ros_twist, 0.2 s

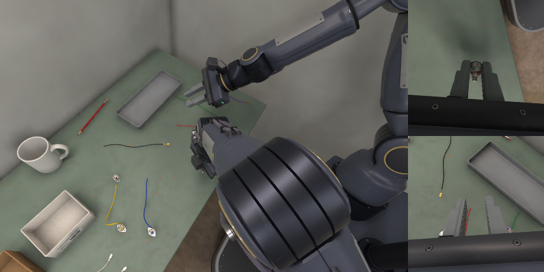R 594 -110 1007, 63 38 -68, 67 -71 22, 24. L 451 15 891, 0 1 -100, -90 43 0, 15. Camera 359 269 1548, 21 -47 -86, -84 -53 8

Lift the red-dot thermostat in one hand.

right_twist: {linear: {x: -0.168, y: -0.069, z: -0.107}, angular: {x: -0.40, y: 0.40, z: -0.68}}
right_gripper: {position: 0.024}
left_twist: {linear: {x: 0.002, y: 0.142, z: -0.021}, angular: {x: -0.01, y: 0.00, z: 1.17}}
left_gripper: {position: 0.000}
